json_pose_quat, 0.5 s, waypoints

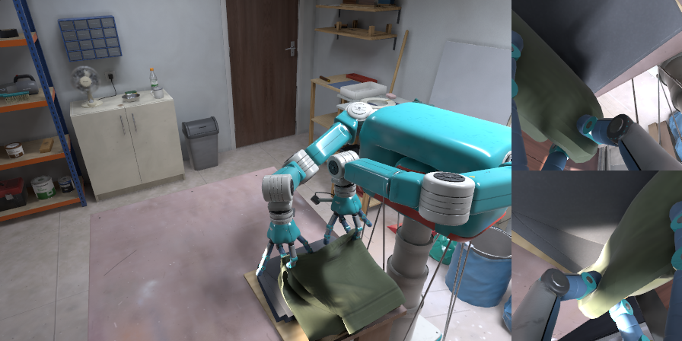R 567 -30 998, 3 22 -98, 13 97 22, 0, tips 0 -2 120, 76 0 122, 0 11 119, -83 0 119. L 348 -20 997, 3 21 -98, -13 -97 -21, 1, tips 0 -13 115, 76 0 121, 0 -27 121, -83 0 119. Base. Camera 1000 504 1659, -48 -74 -48, -83 56 -4
{"right": {"position": [0.567, -0.030, 0.998], "rotation": [0.007, 0.069, 0.992, 0.110], "gripper": 0.000, "thumb": [0.000, -0.002, 0.120], "index": [0.076, 0.000, 0.122], "middle": [0.000, 0.011, 0.119], "ring": [-0.083, 0.000, 0.119]}, "left": {"position": [0.348, -0.020, 0.997], "rotation": [0.107, -0.992, 0.068, -0.006], "gripper": 0.001, "thumb": [0.000, -0.013, 0.115], "index": [0.076, 0.000, 0.121], "middle": [0.000, -0.027, 0.121], "ring": [-0.083, 0.000, 0.119]}, "base": [0.000, 0.000, 0.000]}

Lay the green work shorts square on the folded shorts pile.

{"right": {"position": [0.562, -0.056, 0.976], "rotation": [0.007, 0.065, 0.989, 0.133], "thumb": [0.000, 0.022, 0.098], "index": [0.075, 0.000, 0.121], "middle": [0.000, -0.022, 0.090], "ring": [-0.084, 0.000, 0.118]}, "left": {"position": [0.341, -0.044, 0.973], "rotation": [0.127, -0.990, 0.064, -0.007], "gripper": 0.000, "thumb": [0.000, -0.029, 0.097], "index": [0.076, 0.000, 0.122], "middle": [0.000, 0.010, 0.096], "ring": [-0.085, 0.000, 0.117]}, "base": [0.001, 0.000, 0.000]}
